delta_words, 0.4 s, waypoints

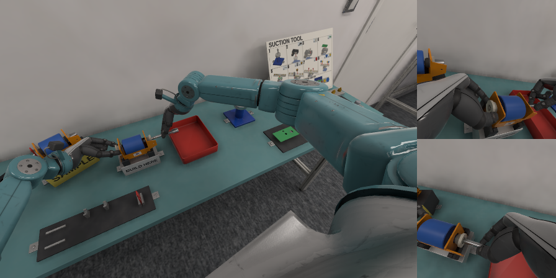R -158 481 464, -35 81 -47, -31 37 87, 0, tips 18 37 124, 18 56 126, 6 46 63. L -307 479 390, 82 49 31, 44 -19 -88, 13, tips 16 -27 124, 15 -66 125, 6 -45 62. Base. Head -33 48. Camera 584, 0 74 67, 100 0 0

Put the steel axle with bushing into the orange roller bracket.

R left 3 up 1 near 1 tipaway 0 open 1t503515495i501484494m500500500 L right 0 tipaway 0 close 13t502488497i502513496m500500500 B500500500 E501500
